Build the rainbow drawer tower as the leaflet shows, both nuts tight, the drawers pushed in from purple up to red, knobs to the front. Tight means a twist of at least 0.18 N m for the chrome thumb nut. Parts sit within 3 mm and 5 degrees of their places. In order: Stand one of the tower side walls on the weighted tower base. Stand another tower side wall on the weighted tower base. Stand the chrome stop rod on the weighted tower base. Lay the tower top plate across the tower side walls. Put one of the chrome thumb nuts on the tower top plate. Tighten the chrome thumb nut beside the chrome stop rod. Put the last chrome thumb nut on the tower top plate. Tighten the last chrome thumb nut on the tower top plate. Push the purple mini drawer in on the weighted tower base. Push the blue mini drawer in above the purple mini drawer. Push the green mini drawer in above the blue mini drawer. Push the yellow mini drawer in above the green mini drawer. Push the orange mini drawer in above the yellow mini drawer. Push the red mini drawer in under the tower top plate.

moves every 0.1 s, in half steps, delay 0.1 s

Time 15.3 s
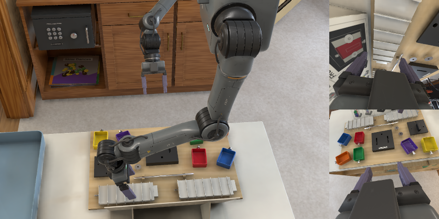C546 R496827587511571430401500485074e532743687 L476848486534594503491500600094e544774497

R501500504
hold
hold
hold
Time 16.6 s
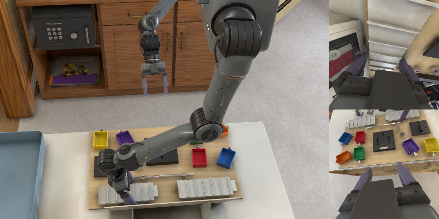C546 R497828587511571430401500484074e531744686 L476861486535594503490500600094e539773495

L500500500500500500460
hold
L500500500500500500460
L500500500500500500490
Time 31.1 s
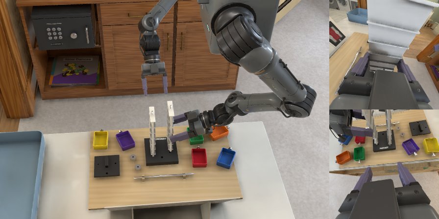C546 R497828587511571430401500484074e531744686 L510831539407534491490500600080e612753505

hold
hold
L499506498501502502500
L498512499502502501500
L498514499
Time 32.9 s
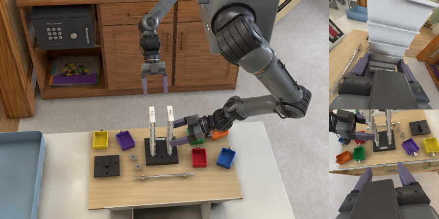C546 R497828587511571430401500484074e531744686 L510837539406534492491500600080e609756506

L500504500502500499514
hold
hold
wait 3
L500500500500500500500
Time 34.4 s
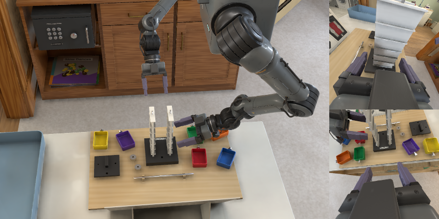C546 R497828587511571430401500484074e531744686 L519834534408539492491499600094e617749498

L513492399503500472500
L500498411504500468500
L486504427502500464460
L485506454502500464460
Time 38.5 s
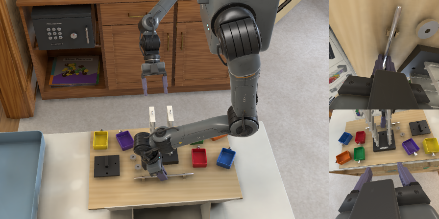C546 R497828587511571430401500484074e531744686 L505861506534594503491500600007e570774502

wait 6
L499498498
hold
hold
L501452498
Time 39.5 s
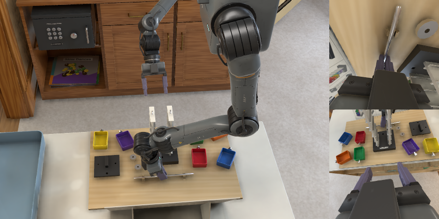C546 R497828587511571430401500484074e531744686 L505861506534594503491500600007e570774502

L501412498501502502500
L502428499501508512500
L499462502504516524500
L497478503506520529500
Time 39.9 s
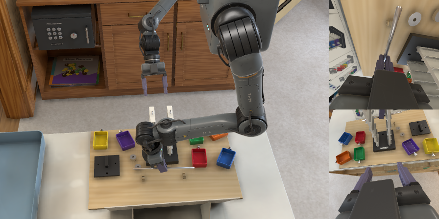C546 R496828587511571430401500484074e531744686 L505847505527596502495499600007e577772501

L496480501505520532500
L494478502505520532500
L497478503505520532500
L497478505507520531500
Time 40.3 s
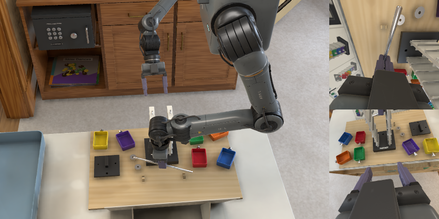C546 R497828587511571430401500484074e531744686 L504842506504600504512496599007e589768502

L497478505507520531500
L496478507505520532500
L494478508505520532500
L496480509505520532500
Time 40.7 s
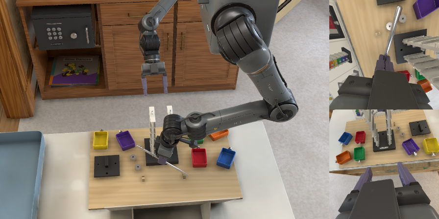C546 R497828587511571430401500484074e531744686 L503836507478597510531497595007e602760511

L496482514507520533500
L496482514510520530500
L497482518516518527500
L498482521520520526500
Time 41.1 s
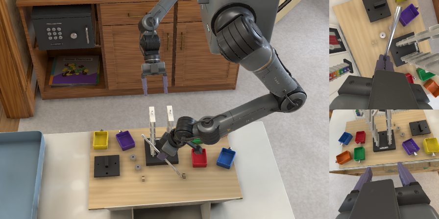C546 R497828587511571430401500484074e531744686 L502833510460590520544499590007e606757514

L500484523522520525500
L500484523522520525500
L499486525521520523500
L499486525521520523500
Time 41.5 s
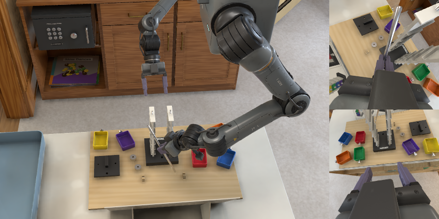C546 R497828587511571430401500484074e531744686 L502829516448574543559495581007e608757507

L499486525522520525500
L501486527522520525500
L502486529522520525500
L501486527520520526500
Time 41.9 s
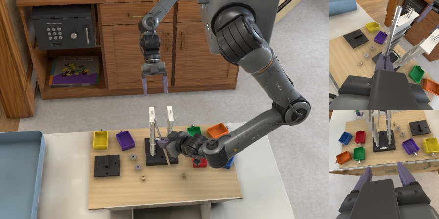C546 R497828587511571430401500484074e531744686 L502825522444554562572495570007e606759500

L501488527519520524500
L501496525519518522500
L501506518516514519500
L501510510509508510500
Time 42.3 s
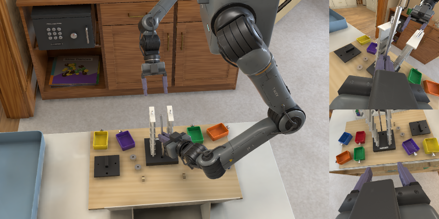C546 R497828587511571430401500484074e531744686 L502824527445537575580499560007e602761495

L501508504
hold
L500502500
L500502500
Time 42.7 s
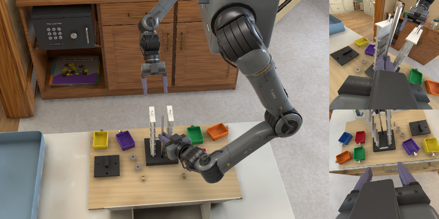C546 R497828587511571430401500484074e531744686 L502826528446534577581500558007e599763493

hold
hold
L500506500498502501500
L500514500
L499516498
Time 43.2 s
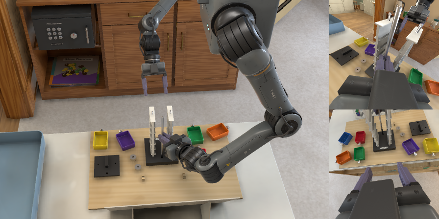C546 R497828587511571430401500484074e531744686 L502827528446535577582500557007e599763492

L500516500
hold
hold
hold
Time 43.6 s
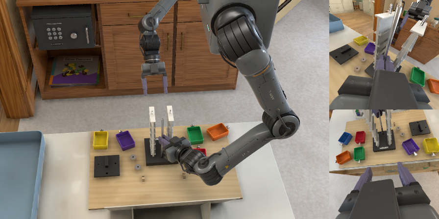C546 R497828587511571430401500484074e531744686 L502829528446534577582500557007e597764492

L501512498
L501520498
L499514498
hold
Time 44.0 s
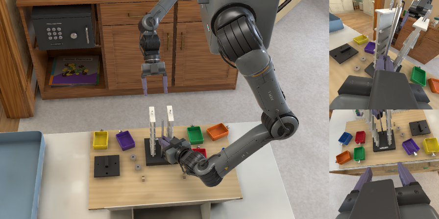C546 R497828587511571430401500484074e531744686 L502832528446534577582500557007e596764491

hold
L500504500498500501510
hold
hold
L500502500
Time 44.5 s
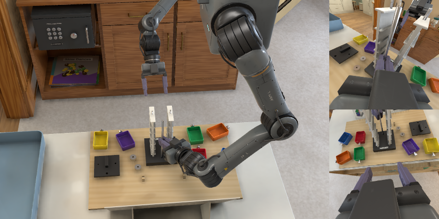C546 R497828587511571430401500484074e531744686 L502832528446534577582500557017e596764491

L500500500
hold
hold
L511490478
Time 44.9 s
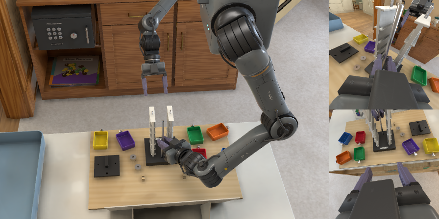C546 R497828587511571430401500484074e531744686 L502832528446534577582501557017e596764491

L519482457498500499500
L510484454485506492500
L489488460475512486500
L475490461471514485500
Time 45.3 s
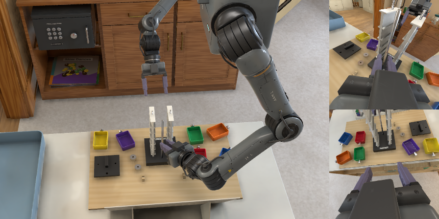C546 R497828587511571430401500484074e531744686 L504829520450542576584501555017e598762485

L474490459471514485500e475506463
L474490459470514483500e468504453
L475490461469514484500e463494427
L473492464469514486500e454490417
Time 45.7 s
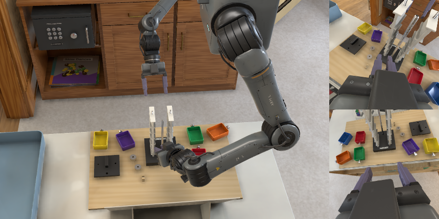C546 R497828587511571430401500484074e531744686 L499827512462561569589502546017e594763478

L472494468471514485500e440488413
L471496477470514483500e426486413
L464500481471514485519e409484419
L446508492470514488500e387490438
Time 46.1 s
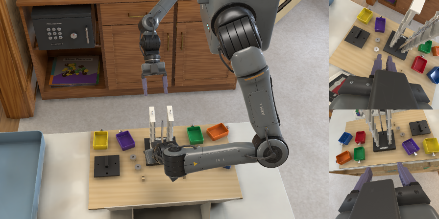C546 R497828587511571430401500484074e531744686 L492826505480582554594501534017e575759454

L427516506468514490500e369500468
L417524523467514493500e355502493
L414532534467514493500e352504518
L413534537467514493500e352502541
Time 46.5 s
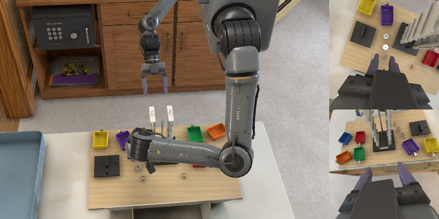C546 R497828587511571430401500484074e531744686 L476831507490594533597501524036e544759452

L411532539467514495500e360500564
L411530539467514495500
L417530538469514494500
L438536530476510494500
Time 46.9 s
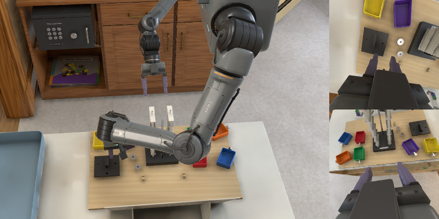C546 R497828586511571430401500484074e531744686 L459837514497599513599501515036e521759464

L461542517484506496500
L484532509
L497516503
hold
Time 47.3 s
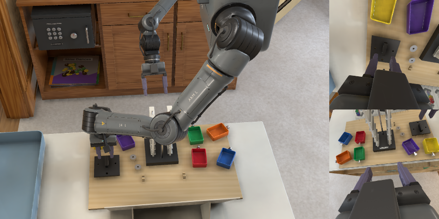C546 R497828587511571430401500484074e531744686 L449845519500600500600500509036e508757477

hold
hold
L500502500
hold
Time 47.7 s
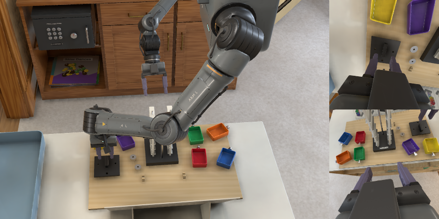C546 R497828587511571430401500484074e531744686 L449846519500600500600500509036e508757477

hold
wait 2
L499530502498500501500
L499560502
L501558502
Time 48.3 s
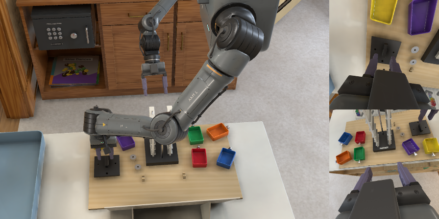C546 R496828586511571430401500484074e531744686 L449851519500600499600500509036e508757479

L499540498
L499520498
hold
hold
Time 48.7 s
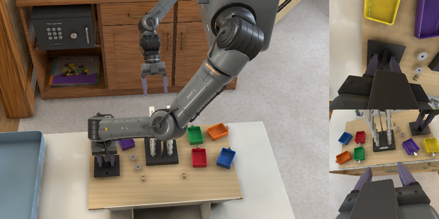C546 R497828587511571430401500484074e531744686 L449858519500600499600500509036e508758481

L500500500500500500464
hold
hold
hold
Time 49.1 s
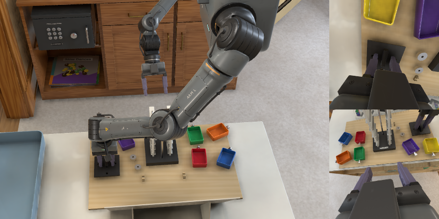C546 R497828587511571430401500484074e531744686 L449858519500600499600500509032e508758481

hold
hold
hold
hold
L505456503504500501500
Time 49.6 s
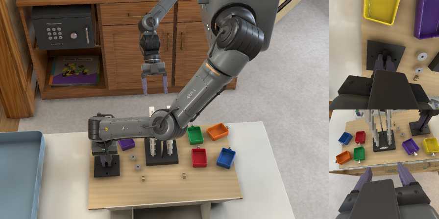C546 R497828587511571430401500484074e531744686 L449858519500600499600500509011e508758481

L511412503511500501500
L521398500519500501500
L530398504525500501500
L535398507527500501500e529486432
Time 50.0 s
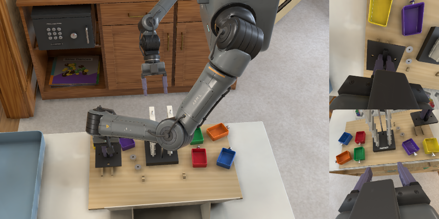C546 R496828587511571430401500484074e531744686 L452840520498599510600501509011e513758473

L535400507527500501500e515466419
L535398505529502500500e513452411
L537398506529502500500e515444411
L540398510530500502500e518438414
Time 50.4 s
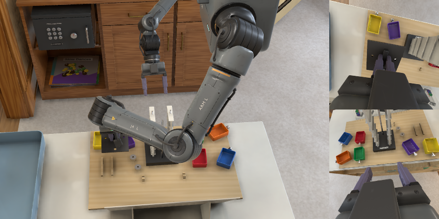C546 R496828587511571430401500484074e531744686 L460818521496595530600501509011e518752456

L543400511529500500500e521434417
L555414518521502500500e516436431
L570430526510502499500e509446450
L584456535495500497500e487456477
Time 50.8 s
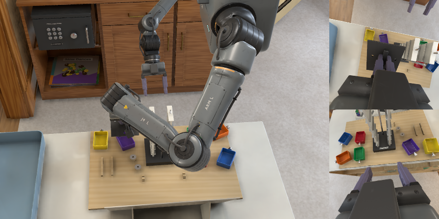C546 R497828586511571430401500484074e531744686 L473796525495589546600501509011e522736436

L594478538482500497500e459466501
L594490540476502496500e434472523
L594496538476502496500e417478544
L579504532479500498500e417482554
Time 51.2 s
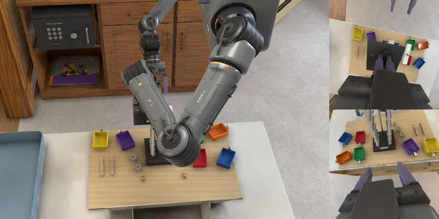C546 R497828587511571430401500484074e531744686 L494793534497595531600500509011e509729441

L561514525483500499500e428486555
L533512514e458486535
L512508505498500499500e482488511
L502504499e490488503
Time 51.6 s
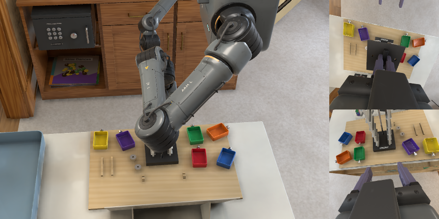C546 R497828587511571430401500484074e531744686 L503795537498597524600500509011e499726448

Le494488500
hold
hold
hold
